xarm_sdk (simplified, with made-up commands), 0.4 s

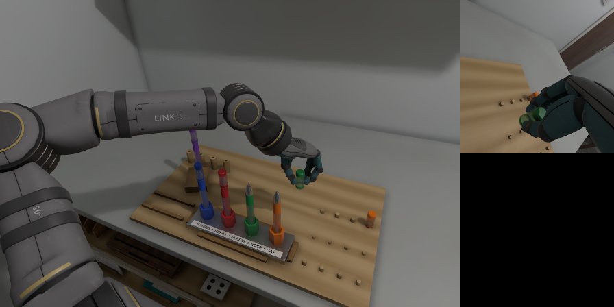R 466 -105 954, 1 -2 -100, 56 -83 3, 10, tips 13 28 104, 20 49 105, 5 50 104. Base. Camera 23 -215 1354, 69 42 -59, 46 -89 -9
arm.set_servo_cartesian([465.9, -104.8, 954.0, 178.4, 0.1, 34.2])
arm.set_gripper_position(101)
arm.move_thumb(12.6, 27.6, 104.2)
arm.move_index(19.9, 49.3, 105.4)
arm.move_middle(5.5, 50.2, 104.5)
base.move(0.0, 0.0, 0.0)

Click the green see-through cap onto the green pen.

arm.set_servo_cartesian([409.5, -31.8, 996.4, 178.0, 0.4, 30.4])
arm.set_gripper_position(0)
arm.move_thumb(14.7, 41.9, 99.3)
arm.move_index(18.1, 41.2, 102.6)
arm.move_middle(4.7, 44.3, 101.5)
